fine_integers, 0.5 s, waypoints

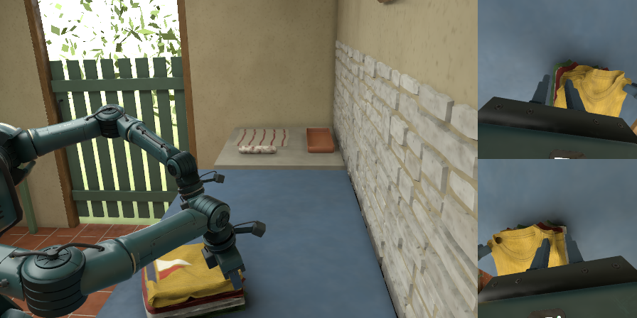R 627 -115 898, 22 28 -94, 21 -95 -23, 30. L 592 91 899, 29 -20 -94, 9 -97 23, 30. Base. Camera 538 -897 1449, 13 94 -32, 99 -16 -4
62739,-11528,89763,-28468,-2626,-3603,3020,59244,9135,89881,28873,1777,4138,3044,0,0,0

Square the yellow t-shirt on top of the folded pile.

61908,-12727,93169,-28257,-2665,-3767,4020,58098,9923,93332,28736,1632,4328,4044,-5,-16,0
